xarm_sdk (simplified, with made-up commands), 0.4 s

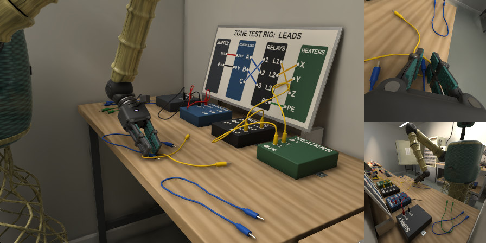R 486 -331 883, 16 -78 -61, -98 -20 0, 20. Base. Camera 194 -1133 1230, 42 86 -30, 90 -44 0
arm.set_servo_cartesian([485.8, -331.4, 883.1, -179.9, -52.5, -78.7])
arm.set_gripper_position(154)
base.move(0.0, 0.0, 0.0)

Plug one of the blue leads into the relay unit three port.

arm.set_servo_cartesian([485.4, -334.5, 878.6, -179.9, -52.5, -78.8])
arm.set_gripper_position(130)
base.move(-0.1, 0.0, 0.0)
